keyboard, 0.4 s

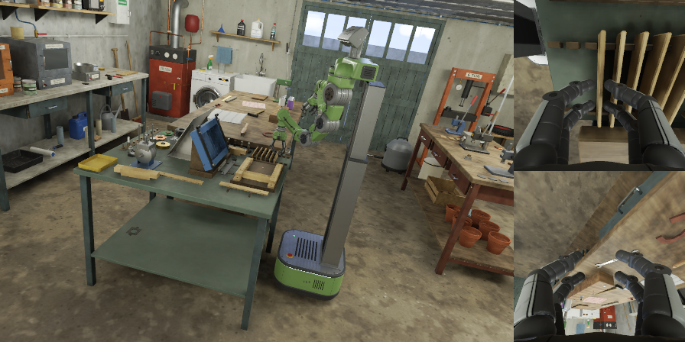R 481 579 2634, -20 91 38, -89 0 -47, 48, tips 18 -32 147, 18 32 146, -18 32 146, -18 -32 146. L 248 777 2193, 0 100 0, -98 0 21, 13, tips 18 14 146, 18 -14 147, -18 -14 146, -18 14 147. Base. Camera 833, 6 39 92, 99 -14 0

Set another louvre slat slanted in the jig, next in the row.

L> a1 f16 w1 e1
